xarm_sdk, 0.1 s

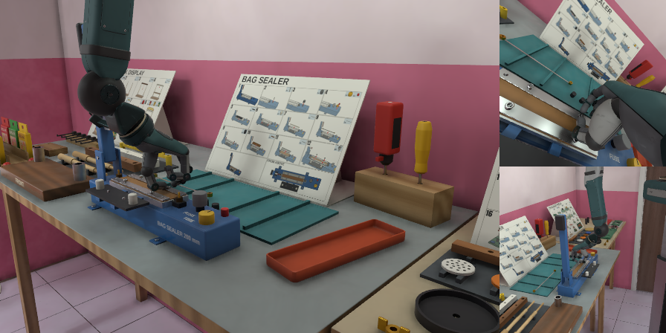R 325 -346 868, 6 -1 -100, 52 -85 4, 3, tips 17 34 106, 20 59 108, 6 44 70. Base. Camera -498 -459 1138, 96 -5 -26, -6 -100 -1
arm.set_servo_cartesian([325.0, -346.3, 867.7, 177.8, -3.0, 31.4])
arm.set_gripper_position(26)
arm.move_thumb(16.9, 33.7, 105.6)
arm.move_index(19.9, 59.2, 107.6)
arm.move_middle(6.2, 44.0, 70.0)
base.move(0.0, 0.0, 0.0)

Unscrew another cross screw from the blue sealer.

arm.set_servo_cartesian([325.0, -346.1, 868.0, 177.8, -3.0, 31.5])
arm.set_gripper_position(0)
arm.move_thumb(18.7, 39.4, 104.2)
arm.move_index(19.5, 52.1, 106.2)
arm.move_middle(6.1, 44.1, 69.6)
